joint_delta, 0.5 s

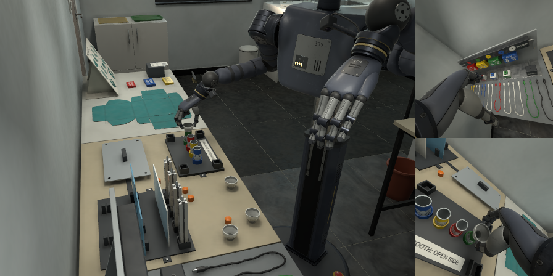R joints -52 19 38 124 31 -49 15, 225 -487 909, 0 0 -100, 88 -48 0, 42, tips 16 19 124, 24 76 125, 6 76 125, -10 43 56, -22 42 51. L joints 99 58 -72 92 75 -84 33, 599 330 1325, 0 0 -100, -100 0 0, 96, tips 15 12 123, 21 -106 124, 4 -106 125, -13 -107 122, -28 -104 102. Torso joints 849. Base. Camera 1203 595 1638, -63 -62 -48, -70 71 1

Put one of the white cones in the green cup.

R500500500499500500500508t499495500i500504500m500504500r500500500l501499501 B500500500
